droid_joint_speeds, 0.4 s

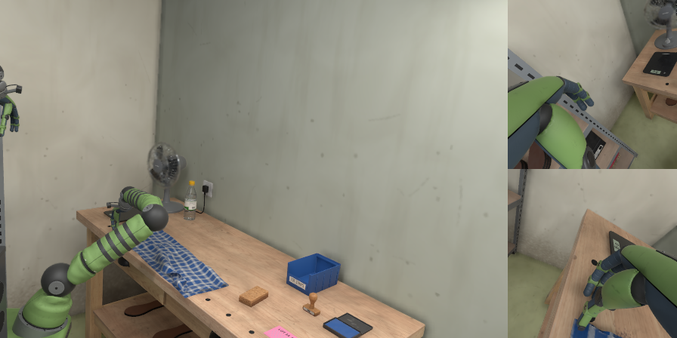R joints -93 -35 -84 112 -58 42 4, 574 -380 18, 6 3 -100, 93 36 7, 29, tips 15 19 147, 23 63 144, 6 63 144. L joints -89 28 -60 34 -12 109 24, 361 20 508, 0 0 -100, -100 0 0, 118, tips 15 27 141, 23 -110 144, 6 -110 144. Torso joints 216. Camera -1447 -578 816, 95 -21 -21, -19 -98 10

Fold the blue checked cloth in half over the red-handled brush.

[0.03, 0.07, 0.08, -0.06, 0.07, 0.07, 0.04, 0.74, 0.000, 0.000, 0.000, 0.000, 0.000, 0.000, 0.000, 0.000, 0.000, -0.01, 0.00, 0.00, 0.01, 0.00, 0.00, 0.00, 0.00, 0.000, 0.000, 0.000, 0.000, 0.000, 0.000, 0.000, 0.000, 0.000, 0.000]
